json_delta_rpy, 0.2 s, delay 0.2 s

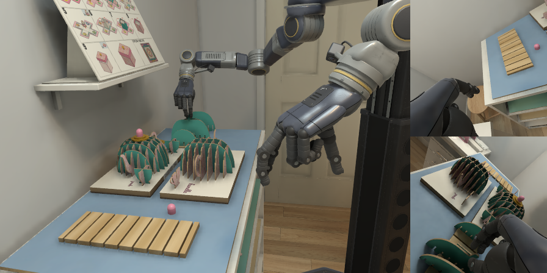R 439 -451 130, 0 0 -100, 40 92 1, 12, tips 15 33 125, 23 60 125, 6 61 126, -10 41 66, -22 39 60. L 434 359 223, 0 -1 -100, -99 17 0, 96, tips 15 12 123, 24 -105 125, 6 -106 126, -10 -40 66, -21 -39 60. Base. Camera 682 744 436, -23 -92 -32, -96 26 -6

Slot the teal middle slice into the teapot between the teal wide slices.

{"right": {"position": {"x": -0.9, "y": 1.4, "z": -11.6}}}
